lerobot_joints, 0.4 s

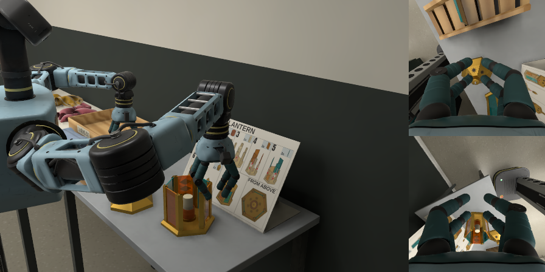R joints 127 67 -113 111 -73 95 53, 427 -292 271, 0 0 -100, -98 18 0, 22, tips 18 -19 131, 19 20 131, -19 19 131, -19 -19 131. L joints 108 81 -106 125 -83 92 42, 365 312 182, -7 -2 -100, 100 -3 -7, 14, tips 18 15 130, 19 -15 131, -19 -15 131, -19 15 131. Torso joints 698. Base. Camera 61 -1004 704, 40 84 -35, 90 -43 1
{"right_j1.pos": 126.5, "right_j2.pos": 66.6, "right_j3.pos": -113.0, "right_j4.pos": 111.5, "right_j5.pos": -73.3, "right_j6.pos": 94.9, "right_j7.pos": 53.4, "right_grip.pos": 20, "right_thumb_x.pos": 18.4, "right_thumb_y.pos": -19.0, "right_thumb_z.pos": 131.2, "right_index_x.pos": 18.6, "right_index_y.pos": 19.6, "right_index_z.pos": 131.1, "right_middle_x.pos": -18.6, "right_middle_y.pos": 19.4, "right_middle_z.pos": 130.9, "right_ring_x.pos": -18.6, "right_ring_y.pos": -19.2, "right_ring_z.pos": 131.0, "left_j1.pos": 108.4, "left_j2.pos": 81.4, "left_j3.pos": -106.2, "left_j4.pos": 125.0, "left_j5.pos": -83.3, "left_j6.pos": 92.3, "left_j7.pos": 41.6, "left_grip.pos": 13, "left_thumb_x.pos": 18.2, "left_thumb_y.pos": 14.9, "left_thumb_z.pos": 130.5, "left_index_x.pos": 18.6, "left_index_y.pos": -15.2, "left_index_z.pos": 130.6, "left_middle_x.pos": -18.6, "left_middle_y.pos": -15.2, "left_middle_z.pos": 130.9, "left_ring_x.pos": -18.6, "left_ring_y.pos": 14.8, "left_ring_z.pos": 130.9, "t1.pos": 698.5, "forward.pos": 0.0, "left.pos": 0.0, "turn_left.pos": 0.0}

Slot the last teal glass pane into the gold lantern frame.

{"right_j1.pos": 126.5, "right_j2.pos": 66.4, "right_j3.pos": -113.0, "right_j4.pos": 111.3, "right_j5.pos": -73.3, "right_j6.pos": 94.9, "right_j7.pos": 53.3, "right_grip.pos": 20, "right_thumb_x.pos": 18.1, "right_thumb_y.pos": -19.5, "right_thumb_z.pos": 130.9, "right_index_x.pos": 18.6, "right_index_y.pos": 19.8, "right_index_z.pos": 131.2, "right_middle_x.pos": -18.6, "right_middle_y.pos": 19.3, "right_middle_z.pos": 130.9, "right_ring_x.pos": -18.6, "right_ring_y.pos": -20.1, "right_ring_z.pos": 131.3, "left_j1.pos": 107.4, "left_j2.pos": 96.2, "left_j3.pos": -103.7, "left_j4.pos": 119.8, "left_j5.pos": -86.0, "left_j6.pos": 98.8, "left_j7.pos": 37.8, "left_grip.pos": 13, "left_thumb_x.pos": 18.1, "left_thumb_y.pos": 14.6, "left_thumb_z.pos": 130.5, "left_index_x.pos": 18.6, "left_index_y.pos": -15.1, "left_index_z.pos": 130.7, "left_middle_x.pos": -18.6, "left_middle_y.pos": -15.1, "left_middle_z.pos": 130.9, "left_ring_x.pos": -18.6, "left_ring_y.pos": 14.5, "left_ring_z.pos": 131.0, "t1.pos": 698.5, "forward.pos": 0.1, "left.pos": -0.1, "turn_left.pos": 0.0}
